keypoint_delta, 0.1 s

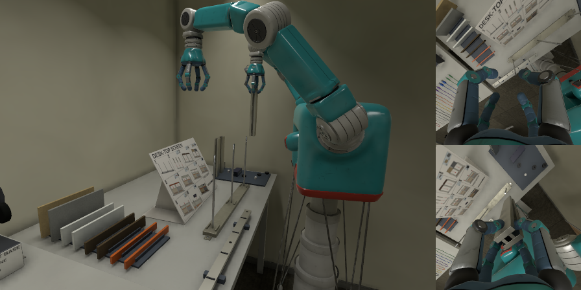R 179 -42 1181, 0 100 1, 94 0 -35, 23, tips 0 -18 123, 17 0 122, 0 19 123, -16 0 122. L -87 -35 841, 0 100 0, 25 0 97, 50, tips 0 31 123, 32 0 123, 0 -32 123, -32 0 123. Base. Camera 477, 1 19 98, 100 -3 0

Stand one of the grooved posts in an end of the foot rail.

R495500503515501494487501505t500513494i495497498m500488495r505496498 L500500500502500504499500495t500500500i500500501m500500501r500500501 B500500500
